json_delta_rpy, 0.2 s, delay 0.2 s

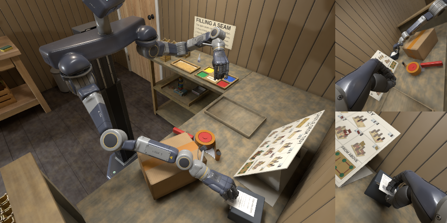R 790 -86 85, 47 9 -88, 86 16 48, 11, tips 15 31 124, 23 56 125, 6 58 125, -10 41 61, -21 40 55. L 456 346 297, 17 -21 -96, -62 73 -27, 0, tips 15 -41 124, 21 -51 126, 4 -50 125, -12 -51 122, -28 -91 109. Base. Camera 834 -491 862, -49 55 -67, 77 64 -3

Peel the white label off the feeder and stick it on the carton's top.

{"right": {"position": {"x": 1.0, "y": 0.0, "z": 4.1}, "grip": 0.00}}
